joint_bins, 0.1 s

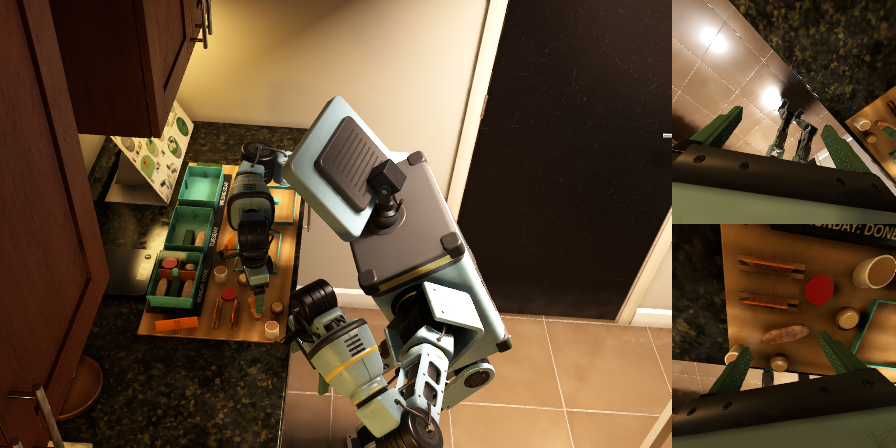R joints 125 19 -85 107 -82 94 80, 427 -25 71, 0 1 -100, 15 -99 -1, 93. L joints 145 69 -77 125 121 -114 83, 343 318 208, 0 0 -100, 35 -94 0, 110. Torso joints 390. Base. Camera 518 1207 1446, -17 -72 -67, -98 18 6

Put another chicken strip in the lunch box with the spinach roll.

126 128 127 129 126 127 129 215 128 128 128 128 128 128 128 255 128 128 128 128
